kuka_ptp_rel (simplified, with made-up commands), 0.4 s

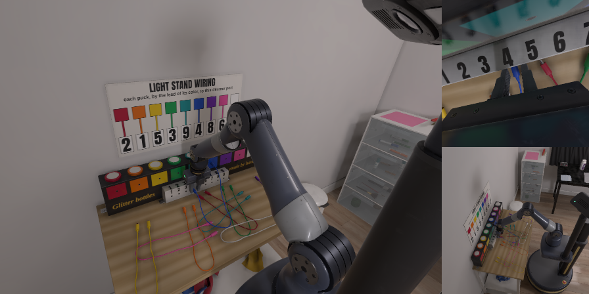R joints -3 56 72 0 40 3, 639 33 42, 22 1 -98, 1 -100 -1, 23. Torso joints 445. Base. Camera -84 386 712, 73 -49 -49, -53 -85 5

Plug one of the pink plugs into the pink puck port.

PTP_REL {A1 -1.72, A2 -7.45, A3 8.60, A4 -3.84, A5 -0.63, A6 14.00}
